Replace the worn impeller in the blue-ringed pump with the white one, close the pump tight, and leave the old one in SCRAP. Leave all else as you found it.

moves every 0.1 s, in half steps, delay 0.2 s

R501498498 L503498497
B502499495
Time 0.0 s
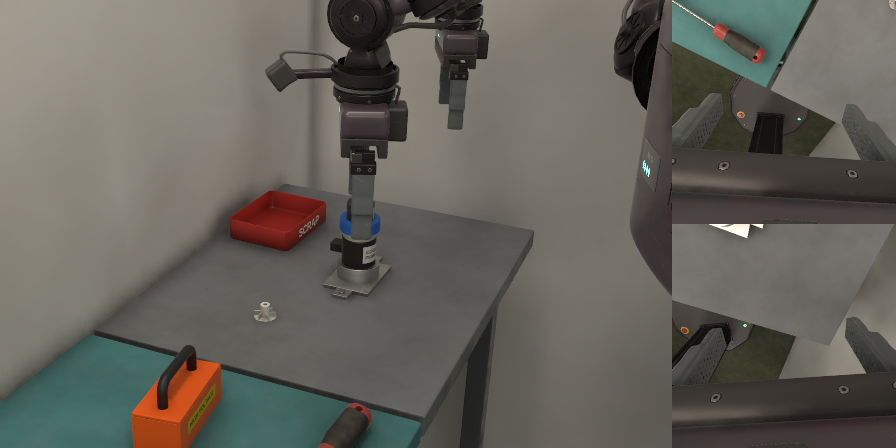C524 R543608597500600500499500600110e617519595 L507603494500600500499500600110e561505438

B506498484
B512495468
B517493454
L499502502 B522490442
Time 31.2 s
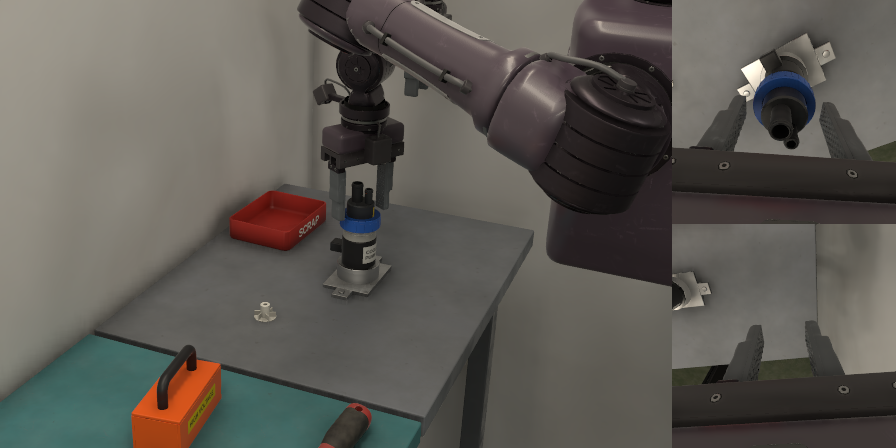C524 R533607626500600500541500591038e606517611 L511637574500600500582500557067e505547502

L501498496500500500460
L501498496500500500460
L501498498500500500490
L501498498500500500490
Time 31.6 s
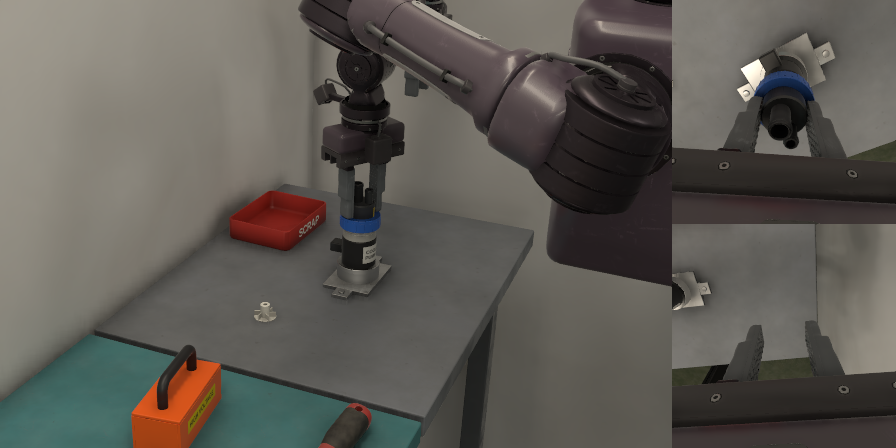C524 R533607626500600500541500591038e606517611 L511637574500600500582500557038e505547502

L501498496500500500490
hold
hold
hold
hold
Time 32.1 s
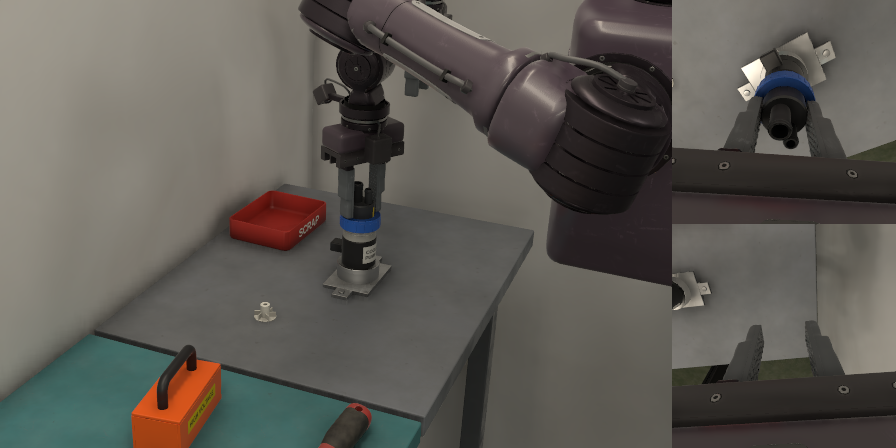C524 R533607626500600500541500591038e606517611 L510637574500600500582500557038e505547502

hold
L501494498
L501490498
L501490498
L501490498
L501490496
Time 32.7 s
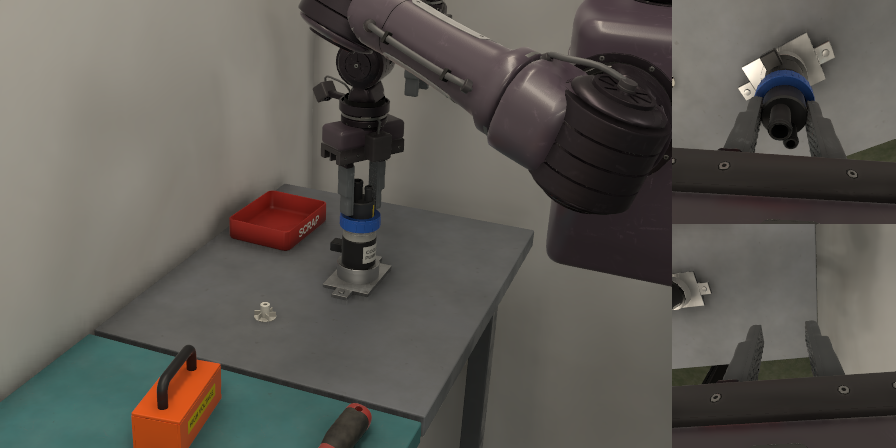C524 R533607626500600500541500591038e606517611 L510636574500600500582500557038e505547502

L501490496
hold
hold
hold
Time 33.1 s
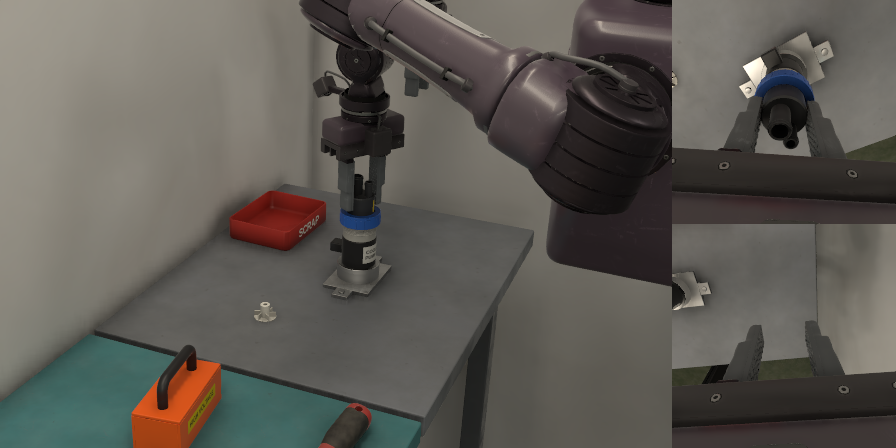C524 R533607626500600500541500591038e606517611 L510634574500600500582500557038e505546502

L503476497e508482500
L500454494e514462496
L495446481e506456482
L486450464e496456468
L473468437e479458443
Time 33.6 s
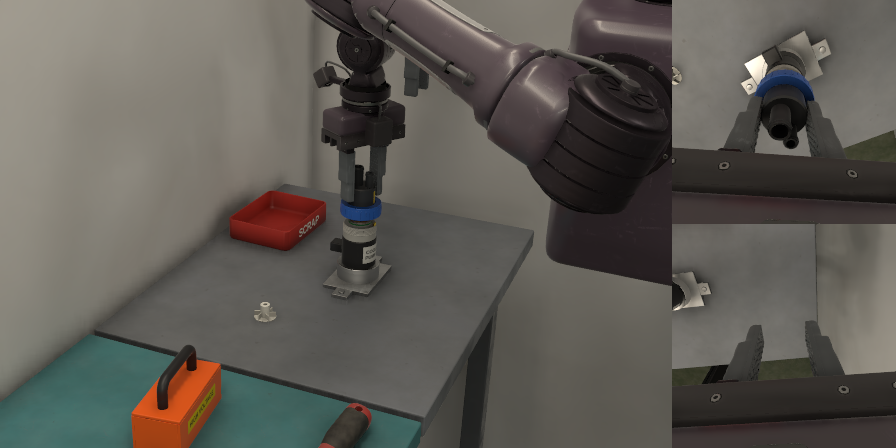C524 R533607626500600500541500591038e606517611 L510630574500600500582500557038e506542501

L463488413e462474425
L460498401e455488417
L460498403500500500500e462492417
L468498419e474494432
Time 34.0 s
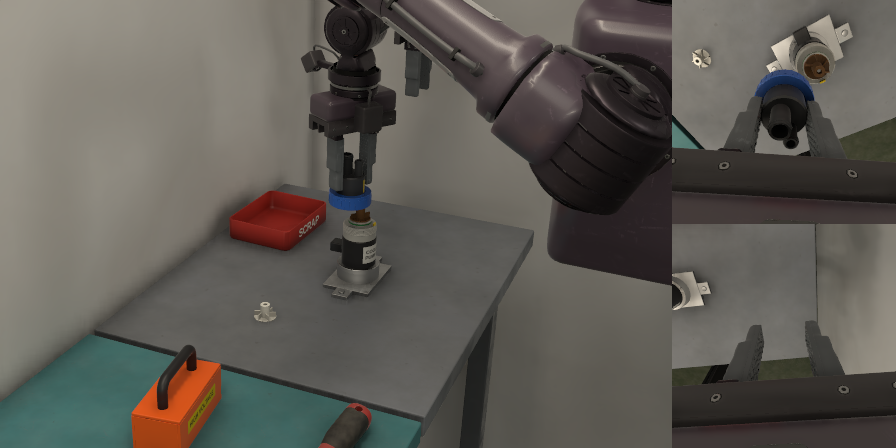C524 R533608626500600499541501591038e606517611 L505623562500600500582500557038e501533489

L476500442e483498453
L488500470
L497498490
hold
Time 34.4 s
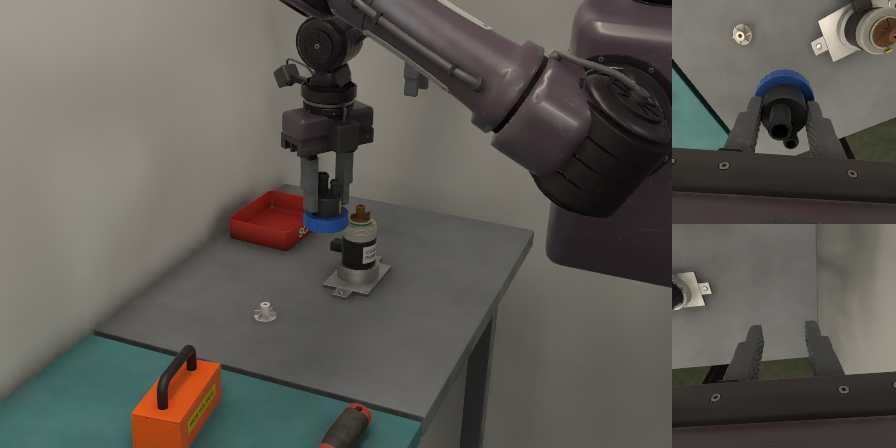C524 R533607626500600500541500591038e606517611 L498623544500600500582500557038e495532472

hold
hold
B500500501
B500500507
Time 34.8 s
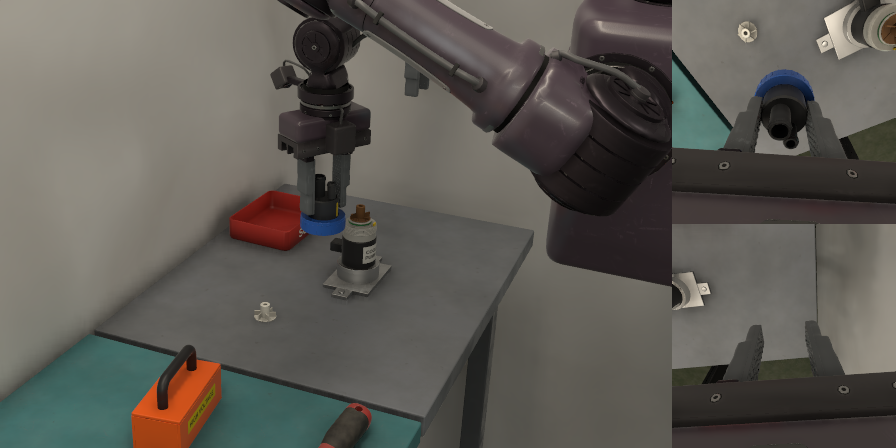C524 R533608626500600499541500591038e606517611 L497623543500600500582500557038e495531472

B500500520
B500500535
B500500547
B500500557
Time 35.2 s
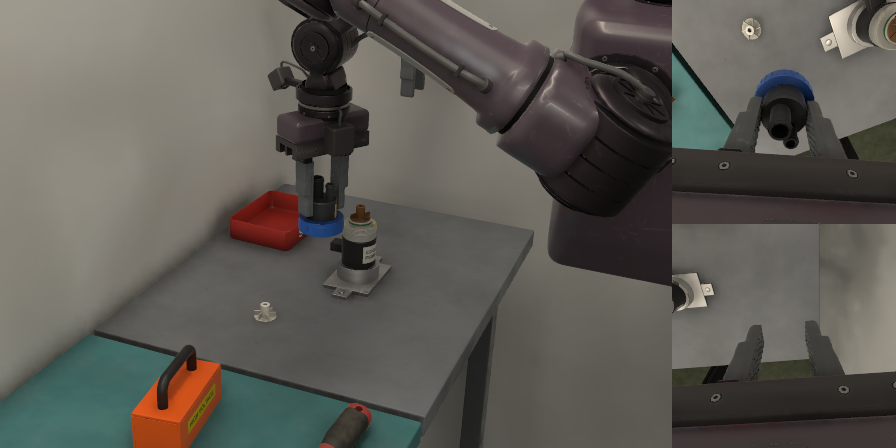C524 R530608624500600499539501592038e603517612 L496623541500600500581500559038e495531469

B499500565
B499500570
B500500572
B500500571
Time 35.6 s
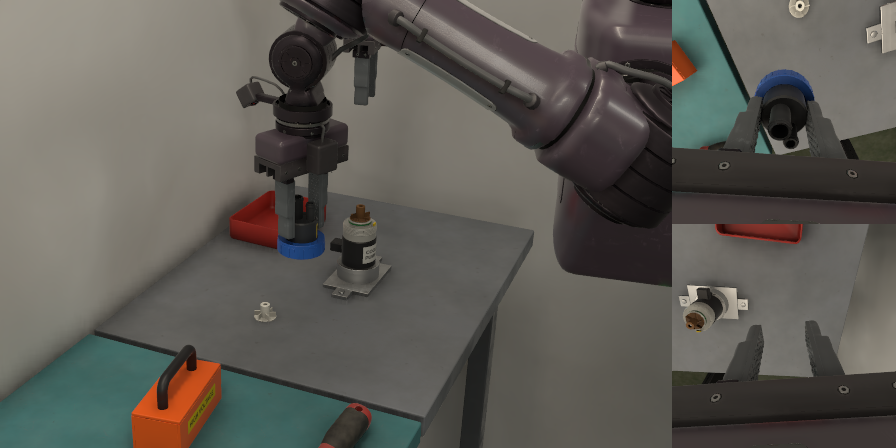C524 R509608611500600500523500597038e583517611 L490623523500600500569500572038e502531452

B500500568
B500501561
B500501552
B500500540
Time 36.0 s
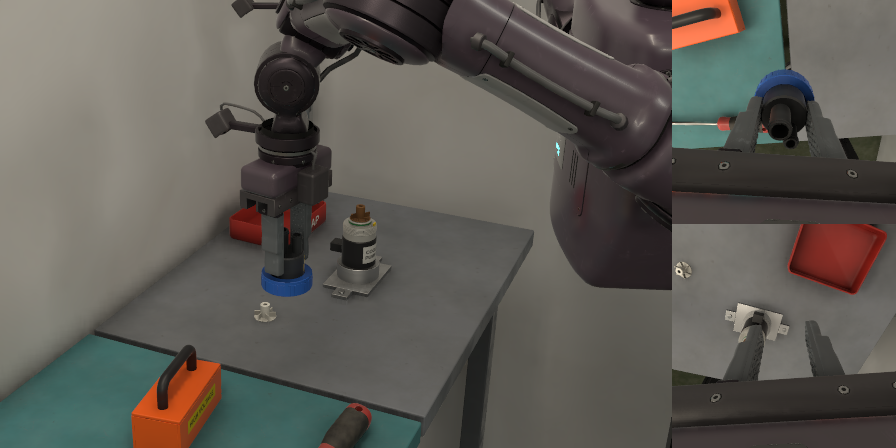C524 R487608589500600500501500600038e559517605 L487623499500600500552500585038e514531432

B500500527
B500500513
hold
hold
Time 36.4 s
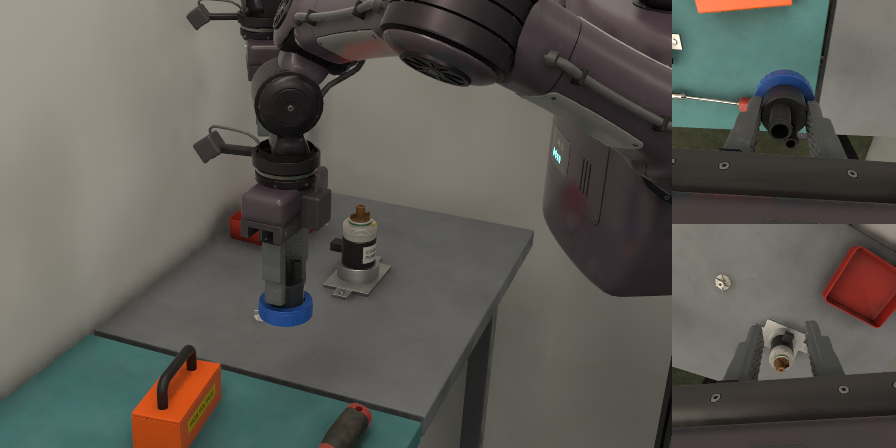C524 R476607574500600500488500599038e546517599 L488623485500600500541500591038e523531422

hold
hold
hold
hold
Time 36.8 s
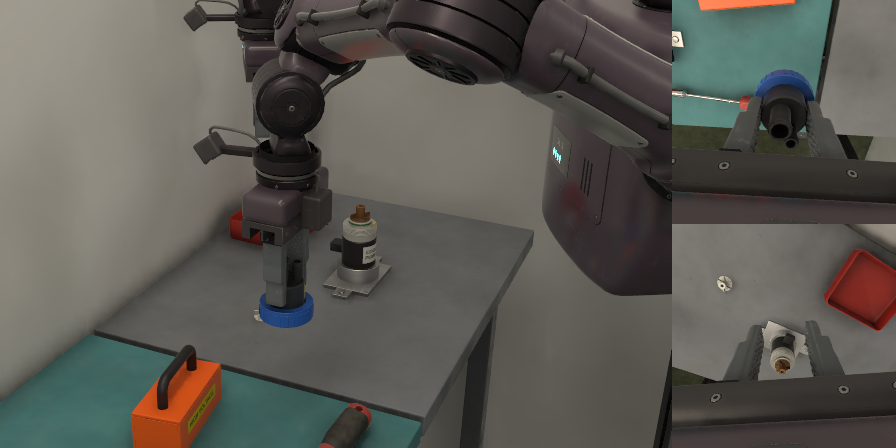C524 R476608574500600500488500599038e545517599 L488623485500600500541500591038e523531422

hold
hold
R524508498
R549520497
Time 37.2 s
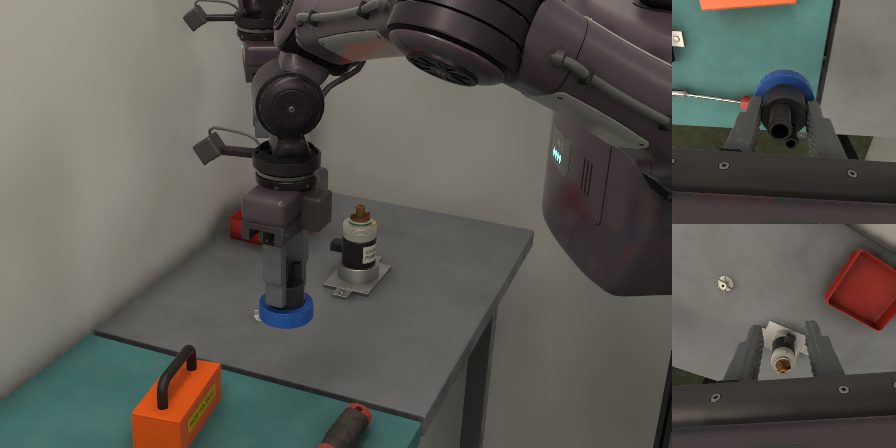C524 R476607573500600500488500599038e545517599 L488623484500600500540500591038e523531422

R572532500
R587540500
R593544500
R593546500
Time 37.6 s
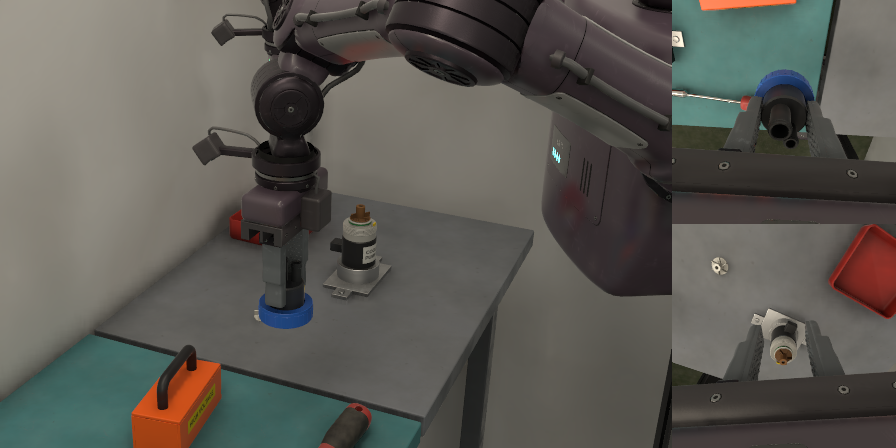C524 R487613574500600500488500599038e551520605 L488623484500600500540500591038e523531422

R587548500e547542535
R578552498e538534525
R551558497e511530518
R522560498
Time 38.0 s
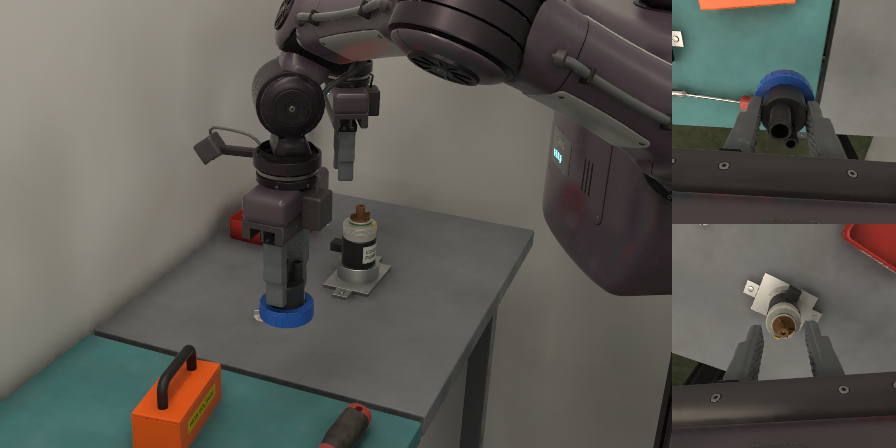C524 R506624574500600499488501599038e563531615 L488623485500600500540500591038e523532422

R506550500
R502534499
R502516499
hold
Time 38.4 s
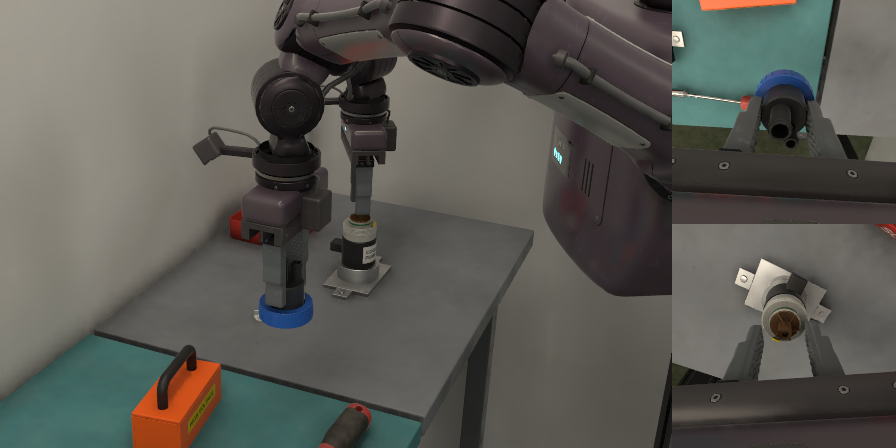C524 R510636574500600500488500599038e562536618 L488623484500600500540500591038e523532422

hold
hold
hold
hold
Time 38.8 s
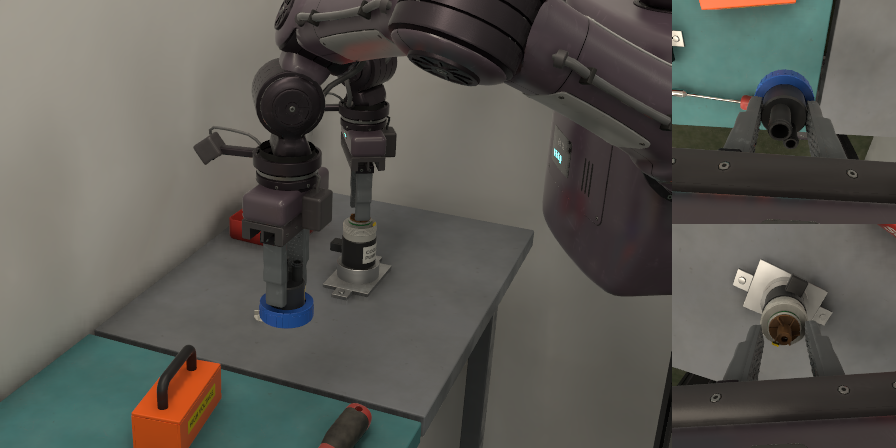C524 R511637574500600500488500599038e562538619 L488623484500600500540500591038e523532422

hold
hold
R506498498
R506498498500500500462
hold
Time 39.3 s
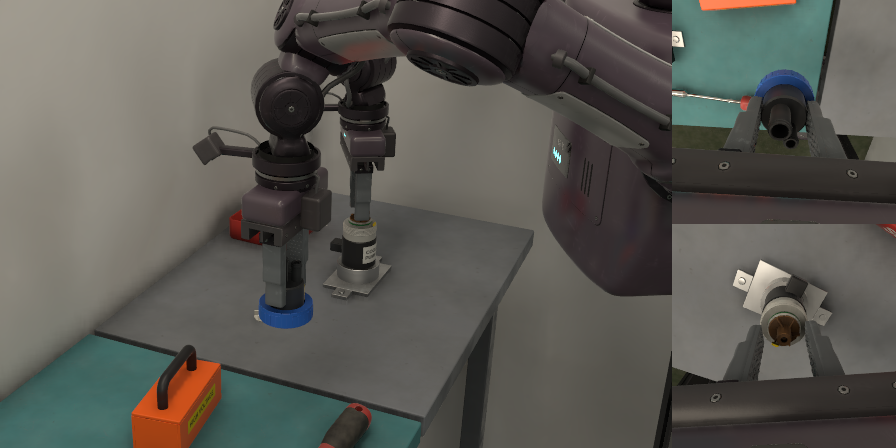C524 R510637574500600500488500599038e562538619 L488623484500600500540500591038e523532422

hold
hold
hold
hold
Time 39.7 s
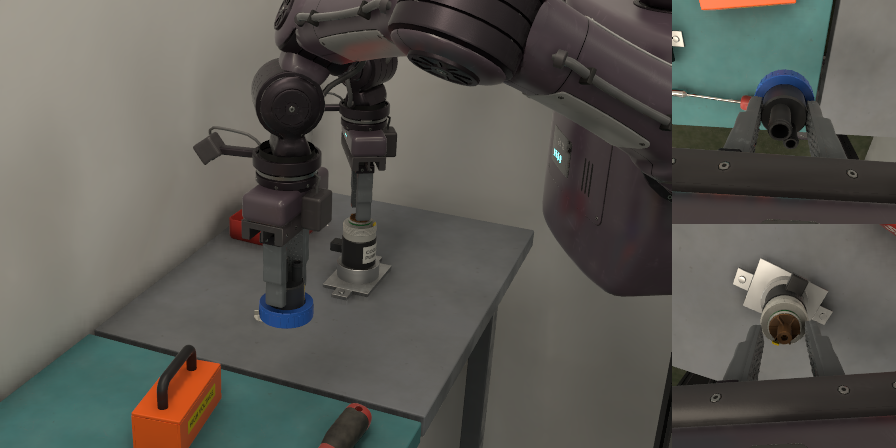C524 R511637574500600500488500599032e562538619 L488623484500600500540500591038e523532422

hold
hold
R504496499
R504488499
R504480499
